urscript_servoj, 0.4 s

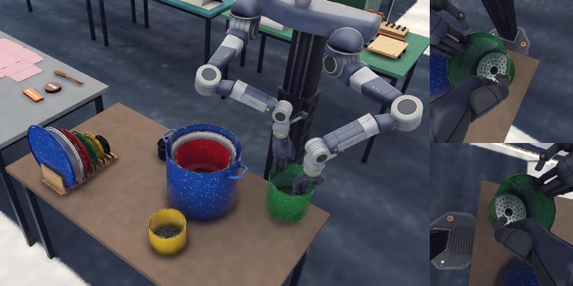R joints -12 68 -106 89 67 -70 47, 223 102 230, -31 -45 -84, 38 75 -55, 8, tips 51 86 77, 21 110 122, 4 109 123, -12 110 121, -40 112 96. L joints 67 80 -122 100 79 -65 -82, 354 332 229, 21 49 -85, 46 71 53, 9, tips 50 -87 77, 20 -111 122, 3 -111 124, -12 -110 121, -30 -109 99. Torso joints 724. Base. Camera 1435 623 1345, -63 -44 -64, -60 80 5
servoj([-0.2022, 1.1820, -1.8500, 1.5562, 1.1632, -1.2143, 0.8120]) # right
rq_move(233) # right
set_thumb([0.051, 0.086, 0.077]) # right
set_index([0.021, 0.110, 0.122]) # right
set_middle([0.004, 0.109, 0.123]) # right
set_ring([-0.012, 0.110, 0.121]) # right
set_little([-0.040, 0.112, 0.096]) # right
servoj([1.1622, 1.3994, -2.1218, 1.7440, 1.3841, -1.1324, -1.4397]) # left
rq_move(230) # left
set_thumb([0.050, -0.087, 0.077]) # left
set_index([0.020, -0.111, 0.122]) # left
set_middle([0.003, -0.111, 0.124]) # left
set_ring([-0.012, -0.110, 0.121]) # left
set_little([-0.030, -0.109, 0.099]) # left
set_torso([0.724])
set_base([0.000, 0.000, 0.0000])

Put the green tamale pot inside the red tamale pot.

servoj([-0.1819, 1.3503, -1.7061, 1.6990, 1.3644, -1.4032, 0.8486]) # right
rq_move(255) # right
set_index([0.022, 0.100, 0.126]) # right
set_middle([0.004, 0.097, 0.125]) # right
set_ring([-0.012, 0.098, 0.123]) # right
set_little([-0.039, 0.112, 0.097]) # right
servoj([1.2129, 1.6076, -1.9361, 1.8761, 1.5545, -1.2765, -1.4357]) # left
rq_move(255) # left
set_index([0.021, -0.100, 0.126]) # left
set_middle([0.002, -0.100, 0.127]) # left
set_ring([-0.013, -0.095, 0.124]) # left
set_little([-0.030, -0.109, 0.098]) # left
set_torso([0.725])
